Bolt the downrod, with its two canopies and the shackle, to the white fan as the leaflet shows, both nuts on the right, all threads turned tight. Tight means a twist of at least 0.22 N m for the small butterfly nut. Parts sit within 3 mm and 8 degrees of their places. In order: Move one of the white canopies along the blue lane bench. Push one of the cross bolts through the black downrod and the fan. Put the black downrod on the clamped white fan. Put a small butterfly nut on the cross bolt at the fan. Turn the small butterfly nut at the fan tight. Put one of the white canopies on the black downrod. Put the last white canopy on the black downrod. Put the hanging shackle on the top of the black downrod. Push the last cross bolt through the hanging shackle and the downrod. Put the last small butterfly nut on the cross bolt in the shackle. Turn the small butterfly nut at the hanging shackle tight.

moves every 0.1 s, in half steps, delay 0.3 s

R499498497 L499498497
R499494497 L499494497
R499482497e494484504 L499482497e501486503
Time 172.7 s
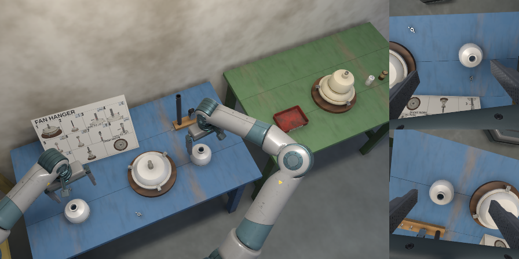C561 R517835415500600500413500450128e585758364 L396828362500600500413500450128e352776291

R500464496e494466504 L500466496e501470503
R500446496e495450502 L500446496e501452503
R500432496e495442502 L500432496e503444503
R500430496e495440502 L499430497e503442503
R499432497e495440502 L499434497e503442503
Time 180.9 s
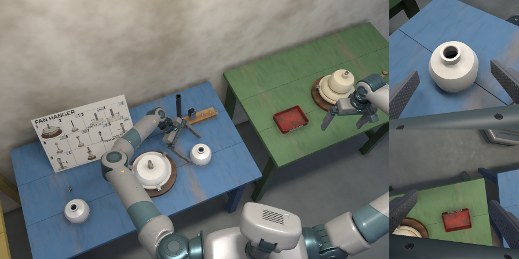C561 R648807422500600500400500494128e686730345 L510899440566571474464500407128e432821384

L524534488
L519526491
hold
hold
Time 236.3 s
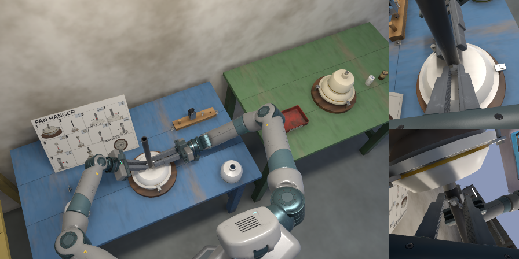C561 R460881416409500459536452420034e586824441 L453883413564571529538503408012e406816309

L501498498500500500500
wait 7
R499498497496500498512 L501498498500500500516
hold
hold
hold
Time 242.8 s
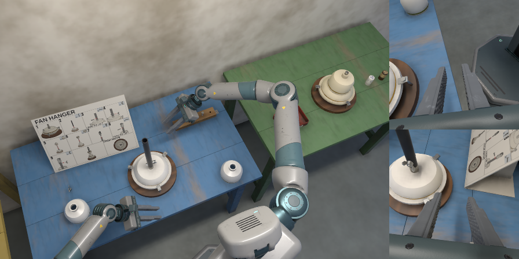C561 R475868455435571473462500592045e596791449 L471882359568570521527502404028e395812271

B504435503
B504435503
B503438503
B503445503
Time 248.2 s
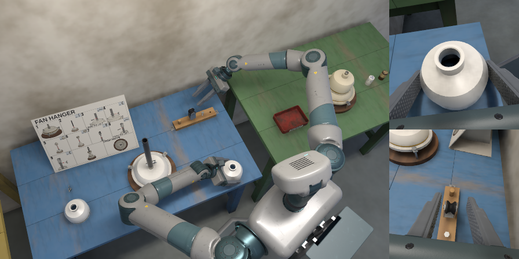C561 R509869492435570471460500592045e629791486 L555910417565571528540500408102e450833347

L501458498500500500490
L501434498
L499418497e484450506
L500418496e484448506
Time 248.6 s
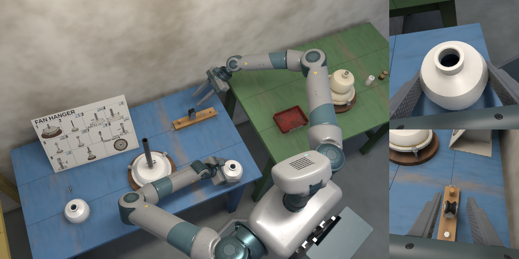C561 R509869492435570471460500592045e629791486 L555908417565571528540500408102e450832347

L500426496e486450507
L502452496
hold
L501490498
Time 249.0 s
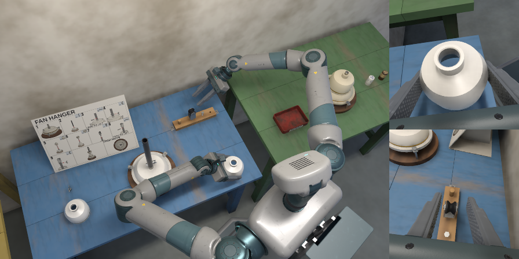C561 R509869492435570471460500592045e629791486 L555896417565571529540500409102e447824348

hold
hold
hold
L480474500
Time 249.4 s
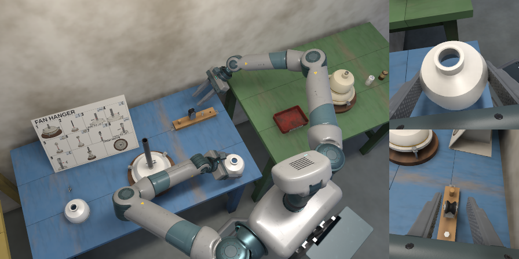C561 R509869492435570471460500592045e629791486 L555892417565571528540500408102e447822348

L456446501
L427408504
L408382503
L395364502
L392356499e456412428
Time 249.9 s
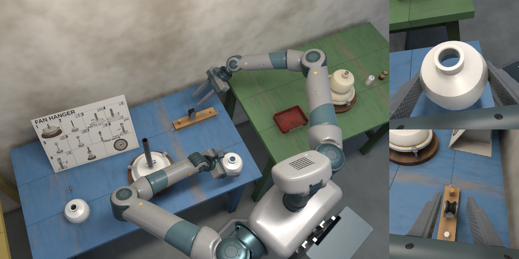C561 R509869492435570471460500592045e629791486 L550886418565571529541500409102e443817345

L394352495
L395352491
L395352487
L394352484
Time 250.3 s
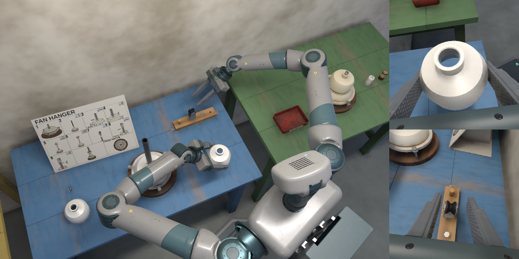C561 R509869492435570471460500592045e629791486 L533864419564571529541500409102e436802334

L393352481e483436432
L391354481
L387360481
L380364482
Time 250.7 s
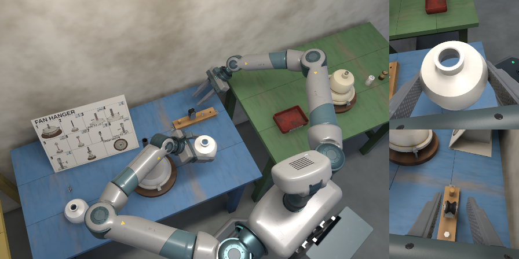C561 R509869492435570471460500592045e629791486 L516841417565571529541500409102e432792322

L369376482
L359388485
L346412490e501470483
L338440498
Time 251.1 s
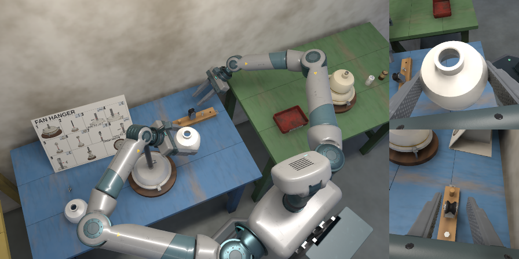C561 R509869492435570471460500592045e629792486 L497819414565571528540500408102e431783313

L342486506
L358532513
L400570511499500502500
L445592507
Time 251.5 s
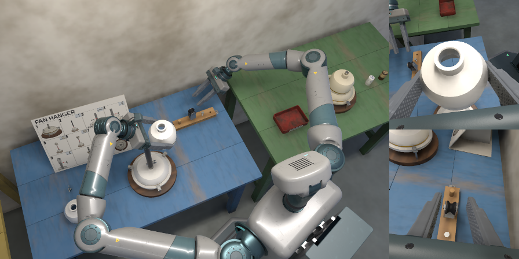C561 R509869492435570472460500592045e629791486 L472808414565570528540500408102e431780311

L480602500
L496602498
L501592498e498544499
L501578498e499536502
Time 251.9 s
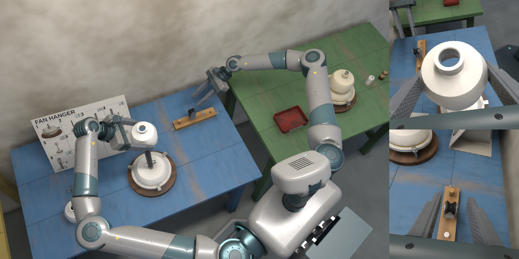C561 R509869492435571471460500592045e629791486 L460820415565570528540500408102e430786313

L501552498e499524502
Le501514503
hold
hold
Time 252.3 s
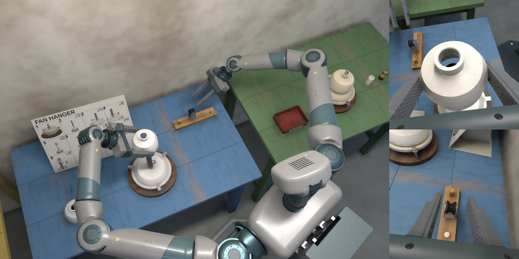C561 R509869492435570472460500592045e629791486 L459833415565571528540500408102e430792312

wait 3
L503498499
L503502499
L503506499
L503510499
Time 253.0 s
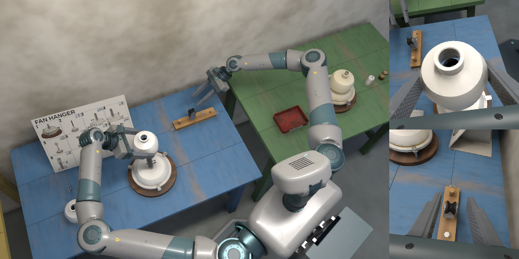C561 R509869492435570471460500592045e629791486 L459834415565571528540500408102e430793312

L503512499
L501512498
L501512498
L501512498
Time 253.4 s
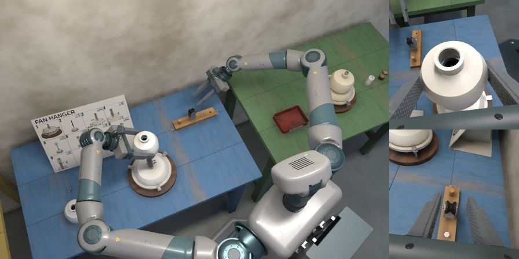C561 R509869492435570471460500592045e629791486 L460836416565571528540500408102e430794312

L501512498
L501510498
L501506498
hold
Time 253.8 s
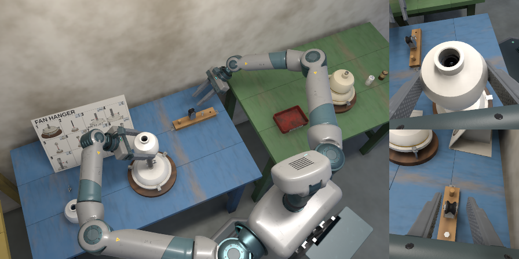C561 R509869492435570471460500592045e629791486 L460838416565571528540500408102e430795312

hold
hold
L502524496
L502550496
L502584496
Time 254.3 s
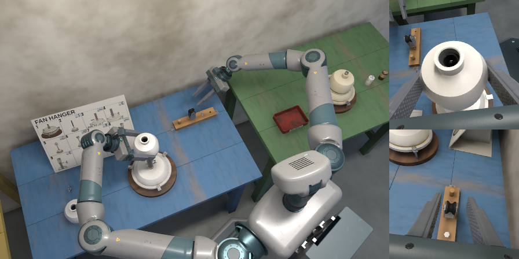C561 R509869492435570471460500592045e629791486 L460839416565571528540500408102e430795312

L501602498e505552504
L501614498e506552507
L501618498
L503620499
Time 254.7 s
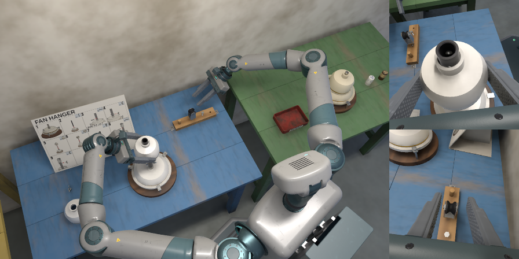C561 R509869492435570472460500592045e629791486 L460850416565571528540500408102e430801312

L503620499
L501620498
L502614496
L502590496
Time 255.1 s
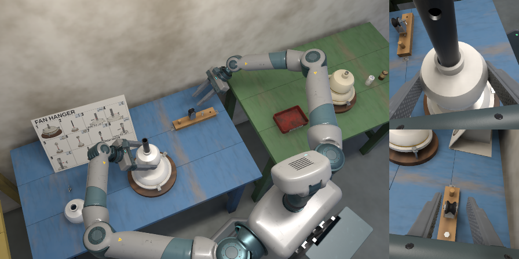C561 R509869492435571472460500592045e629791486 L460869416565570528540500408102e431810313

L503562497
L501534498
L501520498
hold
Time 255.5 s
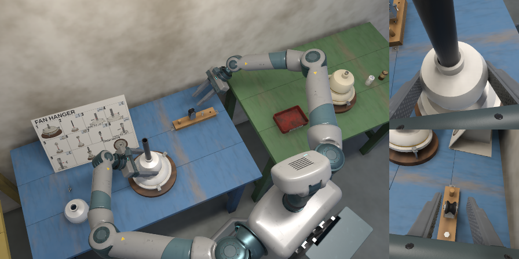C561 R509869492435571472460500592045e629791486 L460885416565570528540500408102e433819315

hold
hold
L501500498502500501526
hold
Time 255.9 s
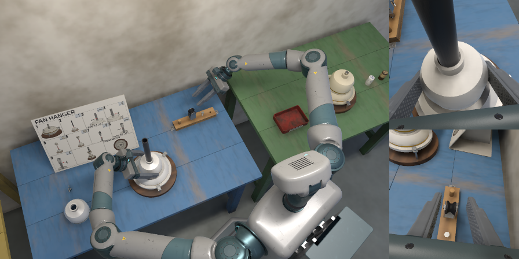C561 R509869492435570472460500592045e629791486 L460887416565571528540500408102e434820315

hold
L501498498500500500500
L497496497
L484490491
L466480482
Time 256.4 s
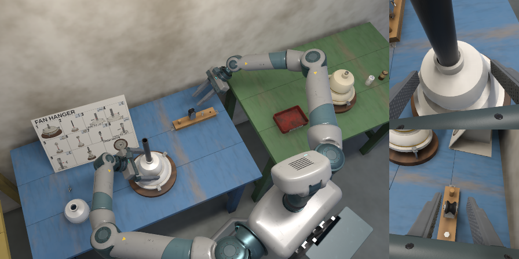C561 R509869492435570471460500592045e629791486 L460888416565571529540501408128e434820315

L444468472
L430460466e493474491
L422456463
L417456459500498500500
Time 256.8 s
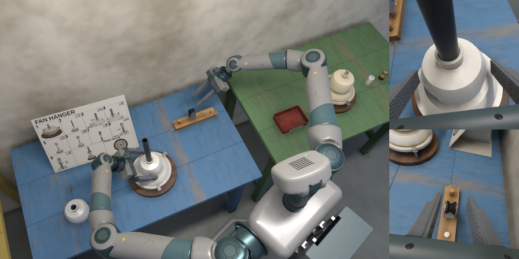C561 R509869492435570471460500592045e629791486 L455886414565571528540500408128e433819313

L413458449502488501500
L405462437504472502500
L398468417509450504500
L388476399512432503500
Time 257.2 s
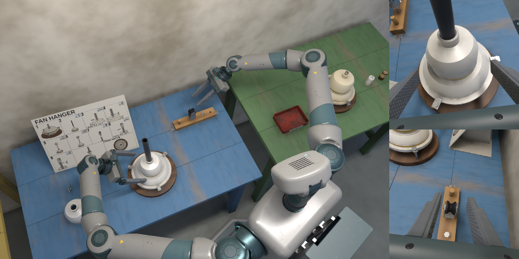C561 R509869492435570471460500592045e629791486 L442879408564571530541501409128e432815310

L383484386517420501500e512484299
L378492382520414498500
L373502382525414493500
L372512386528418490500
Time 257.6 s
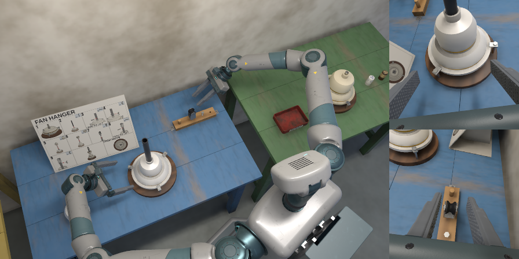C561 R509869492435570471460500592045e629791486 L425875394550569552568506427128e431812284

L369524389531422487500
L367534393534424486500
L365548396535428484500
L368558402535434484500
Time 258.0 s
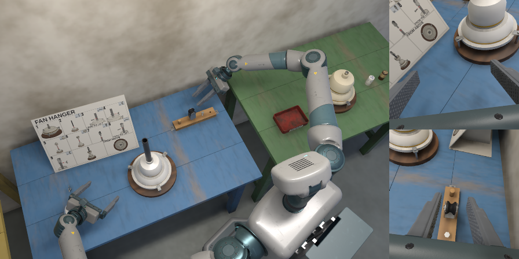C561 R509869492435570472460500592045e629791486 L405877376523558578593510465128e438812257

L386560416531444487500
L408552434525456491500
L443534459518472494500
hold
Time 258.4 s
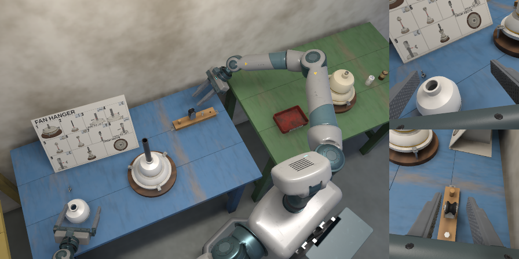C561 R509869492435571472460500592045e629791486 L384885360496541591600503503128e444820248

hold
L501498498
hold
hold
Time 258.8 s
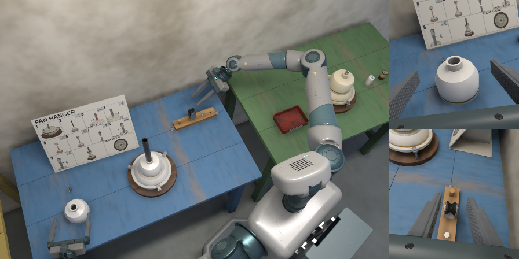C561 R509869492435571472460500592045e629791486 L376890355486534593599500515128e446825247

hold
hold
L506496502
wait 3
L502498501
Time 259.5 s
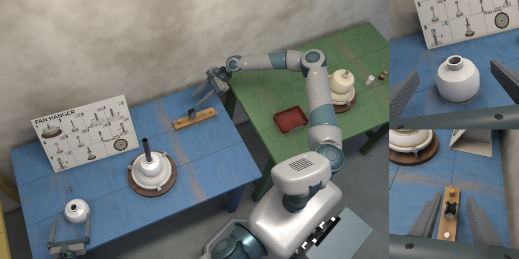C561 R509869492435571472460500592045e629791486 L376890355486534593599500515128e446825247

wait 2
L502504505e495504513
L501514513e493512521
L499528523e492524534
L497540533
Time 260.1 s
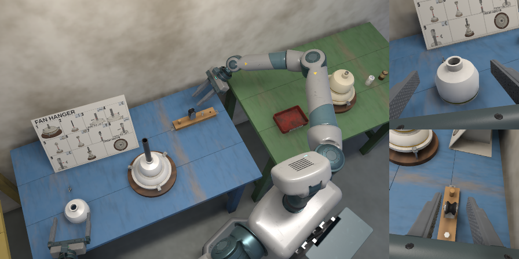C561 R509869492435571472460500592045e629791486 L376890356486534593599500515128e446825247

L497550538
L498554542
L498554540
L496550540
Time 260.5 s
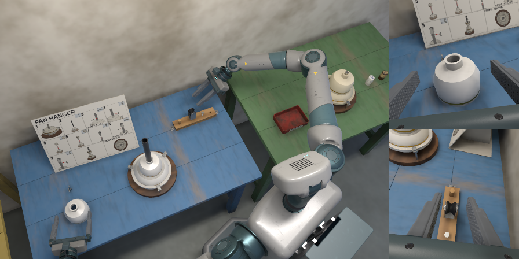C561 R509869492435571472460500592045e629791486 L376896360486534593599500515128e445830253

L496546535
L497542533
L498534525
L499524519
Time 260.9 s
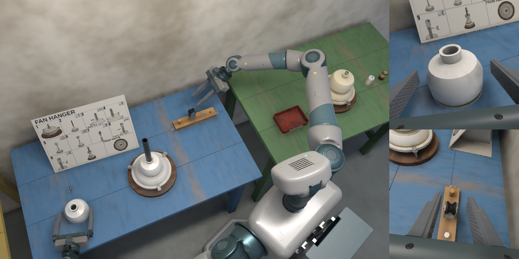C561 R509869492435571472460500592045e629791486 L375904367486534593599500515128e444837261

L500514511
hold
hold
hold
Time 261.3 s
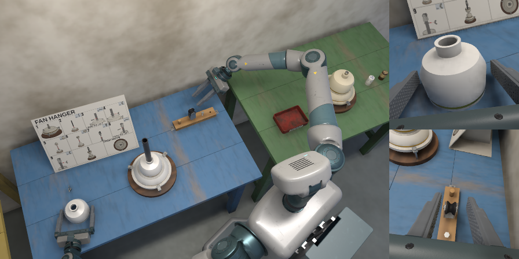C561 R509869492435571472460500592045e629791486 L374909370486534593599500515128e445842267

L503496499500500500460
L503496499500500500460
L503496499500500500460
L502498501500500500460
L500494500500500500490
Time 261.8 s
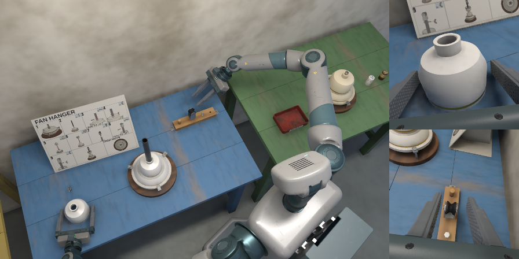C561 R509869492435571472460500592045e629791486 L375910371486534593599500515110e445842267

L501478498500500500490
L503458499502500501490
L503432499
L504418500
L503414499
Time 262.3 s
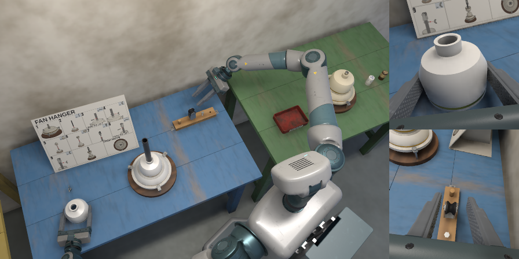C561 R509869492435571472460500592045e629791486 L374908371486534593599500515102e444840266

L503426499
L503448499500502500500
hold
hold
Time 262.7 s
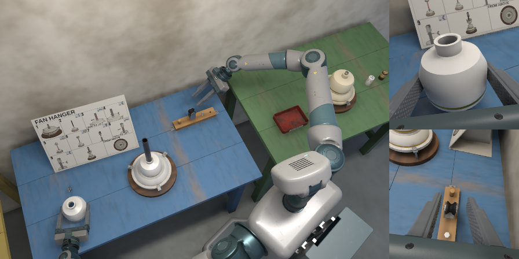C561 R509869492435571472460500592045e629791486 L374897370485534593599500515102e443833260

hold
hold
hold
hold
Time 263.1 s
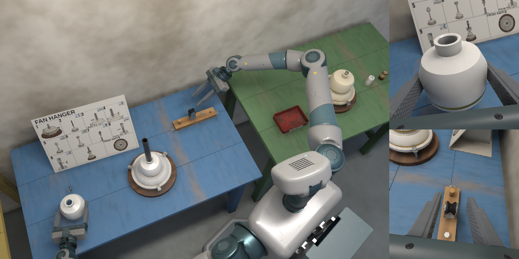C561 R509869492435571472460500592045e629791486 L374892370486534593599500515102e443831258

R503514499500500500504 L521476507505498487500e497482492
R504534500500500500511 L544450514510494472500
R506564500 L575416523516492452500
R509582499 L598392530522492438500
R509582499 L612374533524492426500
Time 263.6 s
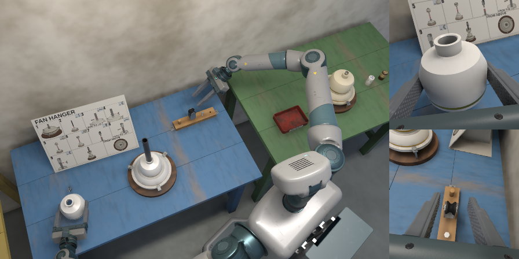C561 R509871492435571472460500592056e629792486 L376890371487533594599494516102e442829257

R506570500 L615368535527494420500
R504544500 L614366534524496417500
L607366534525498415500
L604366532523500414500
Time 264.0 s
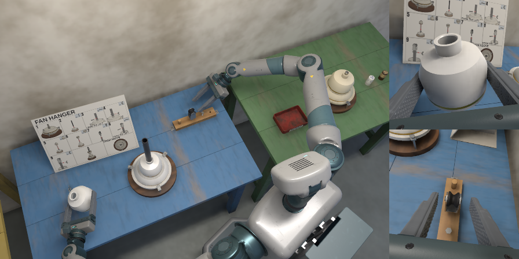C561 R510883492435571471460501592056e627800486 L392872376492526596588457519102e443819248

L599368533521500413500
L595372533518504414500
L590376533516506414500
L586380533516508414500
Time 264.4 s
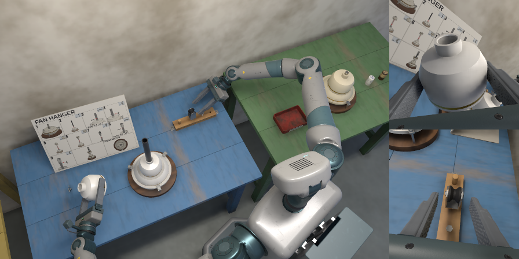C561 R510886492435571471460500592056e627802486 L408851382500515599558420512102e444812243

L582382532514510415500e492476508
L579388533512512414500e489480515
L575392533510514413500e487484521
L573400537507516414500e484492528
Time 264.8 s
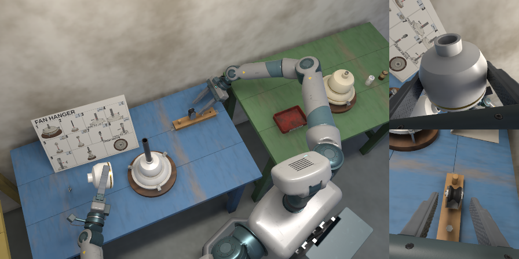C561 R510886492435571471460500592056e627802486 L422832387508505600514401504102e444807242

L570406540507518414500e482498534
L567412541505520415500e479500541
L564418544505522415500e476502546
L563426546502524416500
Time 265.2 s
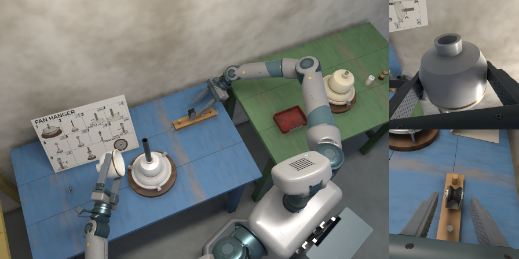C561 R510886492435571471460500592056e627802486 L434816393516494599467406500102e442805244

L562434550500528416500
L560442553500530418500
L557452556497532419500
L557462561497534419500
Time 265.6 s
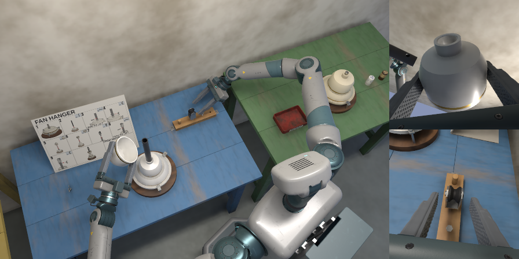C561 R510886492435571472460500592056e627802486 L443804400523484596428431506102e439805251

L556472564494534420500
L553492565495534424500
L546512560493532434500
L532532542495524455500
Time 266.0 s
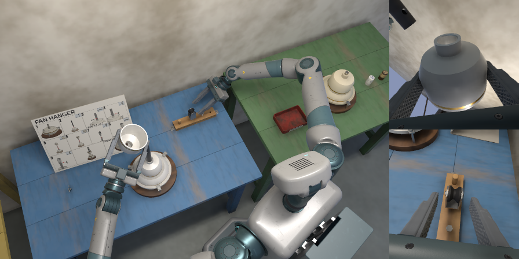C561 R510886492435571472460500592056e627802486 L452798410531473591407470522102e435808263

L519540521
L508532506499504491500
hold
hold
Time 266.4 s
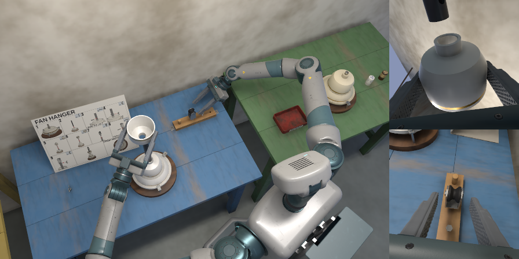C561 R510886492435571471460500592056e627802486 L458801418535466587407499537102e433813274

hold
hold
hold
hold
L500498496
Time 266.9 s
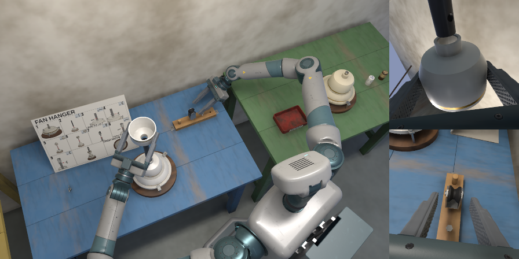C561 R510886492435571471460500592056e627802486 L458804418535466587407500537102e433814275

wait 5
L503498499
L503502499
L503506499
L503510499
L503510499e499500508
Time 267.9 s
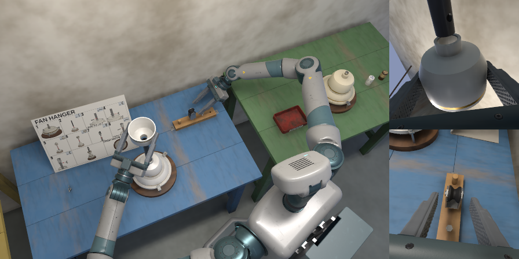C561 R510886492435571471460500592056e627802486 L458804418535466587407500537102e433814274

L503510499
L503510499
L501512498
L501512498
